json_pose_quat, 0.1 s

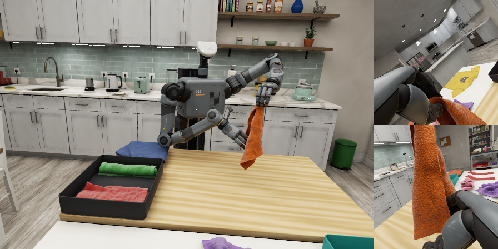R 487 45 978, 30 71 -64, 94 -33 8, 41, tips 17 18 123, 26 76 125, 6 75 125, -15 76 121. L 554 41 1186, 28 -41 -87, -49 72 -50, 1, tips 19 -42 122, 25 -60 125, 6 -58 125, -13 -54 121. Base. Camera 1382 -715 1388, -87 40 -28, 41 91 3
{"right": {"position": [0.487, 0.045, 0.978], "rotation": [0.215, -0.729, -0.538, -0.365], "gripper": 0.041, "thumb": [0.017, 0.018, 0.123], "index": [0.026, 0.076, 0.125], "middle": [0.006, 0.075, 0.125], "ring": [-0.015, 0.076, 0.121]}, "left": {"position": [0.554, 0.041, 1.186], "rotation": [0.078, -0.285, 0.924, -0.244], "gripper": 0.001, "thumb": [0.019, -0.042, 0.122], "index": [0.025, -0.060, 0.125], "middle": [0.006, -0.058, 0.125], "ring": [-0.013, -0.054, 0.121]}, "base": [0.000, 0.000, 0.000]}

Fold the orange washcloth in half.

{"right": {"thumb": [0.017, 0.018, 0.124]}, "left": {"gripper": 0.000, "thumb": [0.019, -0.053, 0.118], "index": [0.024, -0.050, 0.121], "middle": [0.006, -0.054, 0.123]}}
